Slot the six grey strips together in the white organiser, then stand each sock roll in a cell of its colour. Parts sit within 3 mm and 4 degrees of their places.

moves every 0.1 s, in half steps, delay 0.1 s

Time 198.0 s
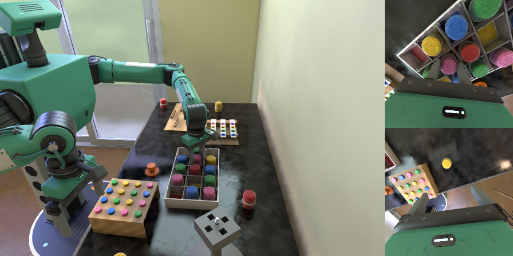C531 R432614348499600500474500403110e345573318 L497660452500600500423500436043e470596540

hold
hold
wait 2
L498498504
hold
hold
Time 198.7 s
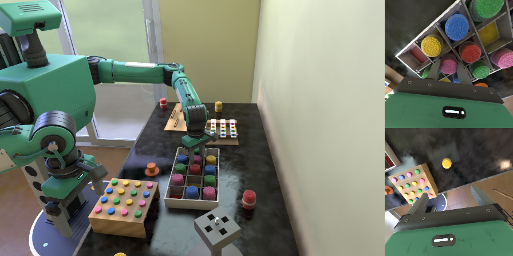C531 R432614348499600500474500403110e345573318 L497661452500600500423500436043e470596540

hold
L498498501500500500510
hold
hold
hold
L500484503
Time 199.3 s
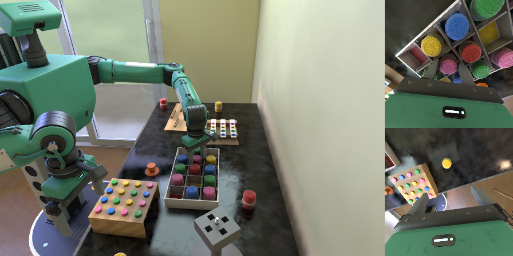C531 R432614348499600500474500403110e345573318 L497661453500600500423500436053e470596540

L500462507
L502448516
L504448529
L511460549500500500510
L516476567
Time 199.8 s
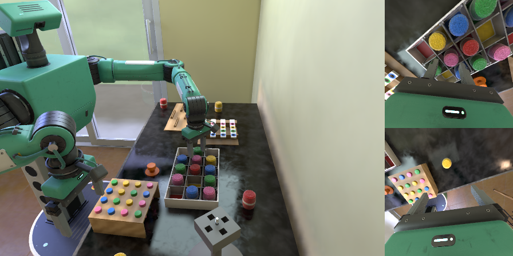C531 R432614348499600500474500403110e345573318 L498653455500600500423500436053e470592544

L521488584e492490565
L525494600e487490578
L527498606e483498582
L526500607e479504580
L527498606e476498576
